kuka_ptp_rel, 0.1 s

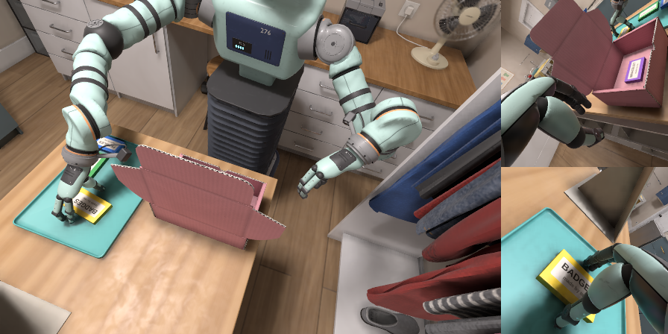R joints 86 39 -64 61 73 -75 72, 728 -163 858, 0 0 -100, 100 -9 0, 80, tips 13 -7 104, 18 86 105, 4 86 105. L joints 44 49 13 110 107 -113 30, 542 298 993, 17 -12 -98, -79 58 -21, 34, tips 13 -16 104, 18 -62 106, 3 -62 105. Torso joints 172. Base. Camera 876 224 1439, -59 -11 -80, -36 92 14

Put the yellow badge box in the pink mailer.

R: PTP_REL {A1 -0.05, A2 -0.05, A3 0.01, A4 -0.19, A5 -0.05, A6 0.16, A7 -0.18}
R: GRIP(79.4)
